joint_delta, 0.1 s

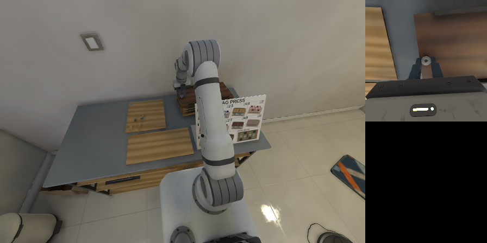R joints -2 45 82 0 52 -4, 688 18 136, 0 0 -100, 10 -99 0, 22. Torso joints 482. Base. Head -10 53. Camera -3 137 755, 59 -11 -80, -18 -98 0

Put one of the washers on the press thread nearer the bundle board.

R500504498500497500498 B500500500
